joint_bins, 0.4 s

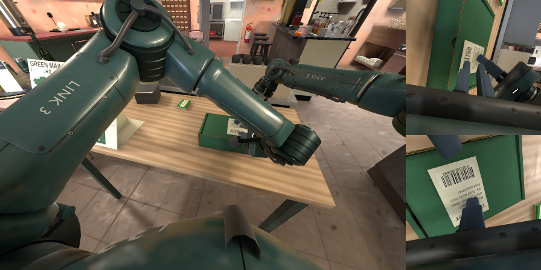R joints 100 19 -105 63 -52 71 40, 563 -33 85, -9 44 -89, 8 90 44, 0. L joints 116 -12 -115 98 -113 94 28, 471 -48 115, 78 32 -54, 57 -1 82, 13. Torso joints 257. Base. Head 11 43. Camera 109 16 410, 72 15 -68, 20 -98 0

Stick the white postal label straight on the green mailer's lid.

136 137 129 148 127 126 139 1 150 164 138 175 135 135 131 116 128 128 128 128 128 128
